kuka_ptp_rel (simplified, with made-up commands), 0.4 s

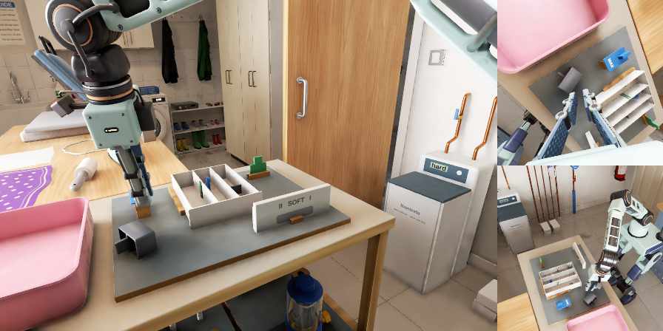R joints -2 43 46 76 134 -72 -13, 593 246 131, 22 -13 -97, 89 -39 26, 16. Torso joints 327. Base. Camera 94 332 348, 79 -50 -35, -55 -84 -4

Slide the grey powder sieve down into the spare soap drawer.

PTP_REL {A1 -7.78, A2 6.59, A3 -0.92, A4 -10.60, A5 -3.79, A6 -11.46, A7 -13.25}
GRIP(19.0)
